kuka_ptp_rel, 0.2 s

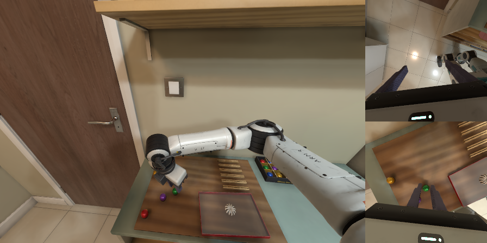R joints 81 24 -90 104 -108 99 -43, 444 -112 54, 13 -21 -97, -85 -53 0, 30. L joints 124 98 -100 131 -77 110 -143, 271 400 196, 0 0 -100, 0 -100 0, 128. Torso joints 337. Base. Head -21 30. Camera 154 -32 531, 81 -31 -50, -36 -93 0

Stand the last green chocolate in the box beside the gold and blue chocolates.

R: PTP_REL {A1 -0.94, A2 -0.03, A3 -0.76, A4 -0.42, A5 -1.11, A6 -0.99, A7 -0.07}
